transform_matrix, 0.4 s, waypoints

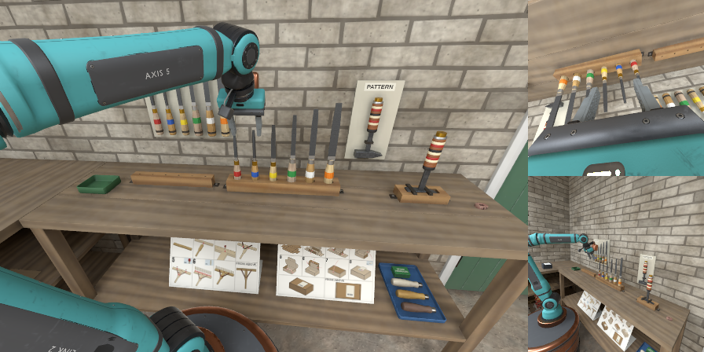R 323 -286 294, 40 -17 -90, 40 92 0, 60. Camera -296 -140 507, 83 -26 -49, -31 -95 -1
matrix: -0.825 0.401 0.398 0.323 0.363 0.916 -0.170 -0.286 -0.433 0.004 -0.901 0.294; gripper: 0.060

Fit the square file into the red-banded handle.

matrix: -0.825 0.401 0.398 0.323 0.363 0.916 -0.170 -0.288 -0.433 0.004 -0.901 0.293
